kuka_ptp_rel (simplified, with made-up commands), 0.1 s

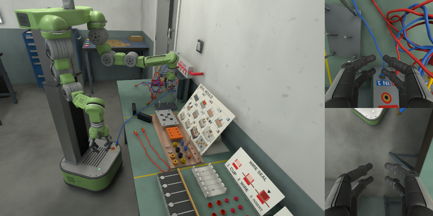R joints 35 -24 78 51 50 -135 -19, 405 -421 48, 0 1 -100, 82 57 0, 27, tips 18 -21 147, 18 21 146, -18 22 146, -18 -21 146. L joints 8 22 58 23 44 -134 -13, 607 293 112, -5 9 -99, -59 80 11, 15, tips 19 16 146, 18 -15 146, -18 -15 146, -18 15 146. Torso joints 688. Base. Camera 849 -1052 756, -18 83 -52, 97 24 6

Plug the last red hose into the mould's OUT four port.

R: PTP_REL {A1 -0.03, A2 0.06, A3 -0.03, A4 -0.04, A5 -0.02, A6 0.01, A7 0.02}
R: GRIP(26.5)
L: PTP_REL {A1 -1.39, A2 -2.91, A3 4.46, A4 -0.93, A5 1.57, A6 -0.46, A7 6.07}
L: GRIP(18.5)
